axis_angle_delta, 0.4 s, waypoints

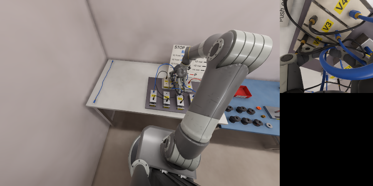R 594 -3 897, -11 13 -99, -82 -57 1, 13, tips 0 -19 158, 30 124 158, 0 17 160, -30 124 158. Base. Head 13 57. Camera 8 172 1545, 53 12 -84, 22 -98 0

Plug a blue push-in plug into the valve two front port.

position: 0.4 -0.3 1.4; rotation: 0.42 -0.91 0.00 1.3; gripper: 2.7; thumb: 0.0 -0.5 0.0; index: 0.0 0.2 -0.2; middle: 0.0 1.0 0.0; ring: 0.0 0.1 -0.1
base: 0.0 0.0 0.0
